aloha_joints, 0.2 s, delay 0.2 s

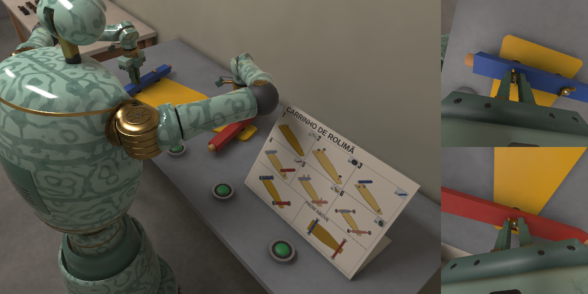R joints 106 34 -106 85 -112 92 -100, 570 -195 870, 0 0 -100, 84 54 0, 16. L joints 91 58 -86 103 -129 105 108, 502 307 869, 0 0 -100, 99 10 0, 15. Torso joints 252. Base. Camera -288 -768 1648, 59 46 -67, 62 -79 1
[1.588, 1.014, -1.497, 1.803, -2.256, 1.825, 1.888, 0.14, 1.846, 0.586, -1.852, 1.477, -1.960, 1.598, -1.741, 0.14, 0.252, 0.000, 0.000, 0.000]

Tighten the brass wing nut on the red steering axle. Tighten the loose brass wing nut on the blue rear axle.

[1.605, 1.018, -1.522, 1.814, -2.250, 1.807, 1.714, 0.00, 1.844, 0.589, -1.850, 1.478, -1.962, 1.599, -1.719, 0.00, 0.252, 0.000, 0.000, 0.000]
